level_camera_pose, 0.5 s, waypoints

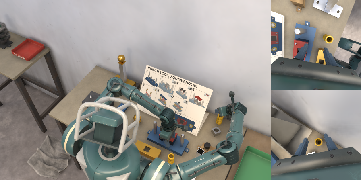R 433 1303 983, -15 78 60, 97 0 24, 54. L 122 1300 787, 11 99 -6, -53 1 -85, 54. Base. Camera 1429, -4 75 66, 100 5 0
R608826496485578560597500524054 L530825447511599494447501415054 B500500500

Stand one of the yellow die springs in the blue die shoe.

R608826496484579560597500525054 L531827431521597488448501415054
